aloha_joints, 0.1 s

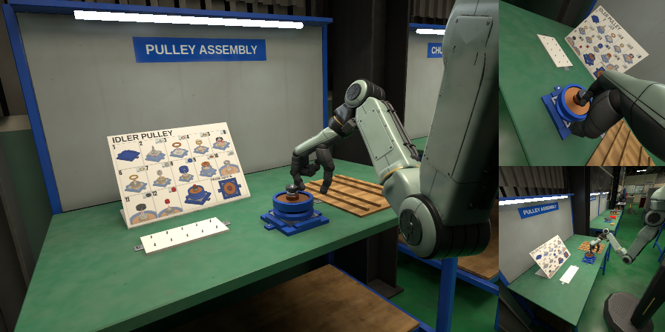R joints 3 7 124 32 -104 -40, 516 94 101, 2 3 -100, 61 79 3, 26, tips 20 21 149, 21 80 148, 8 52 89, -13 49 80. Torso joints 673. Base. Camera -225 326 352, 97 -9 -23, -11 -99 -7
[0.051, 0.131, 2.156, 0.559, -1.817, -0.694, 0.22, 0.020, 0.021, 0.149, 0.021, 0.080, 0.148, 0.008, 0.052, 0.089, -0.013, 0.049, 0.080, 0.673, 0.000, 0.000, 0.000]

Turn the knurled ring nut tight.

[0.014, 0.122, 2.163, 0.546, -1.813, -0.676, 0.24, 0.020, 0.021, 0.149, 0.021, 0.085, 0.149, 0.008, 0.052, 0.089, -0.013, 0.049, 0.080, 0.673, 0.000, 0.000, 0.001]
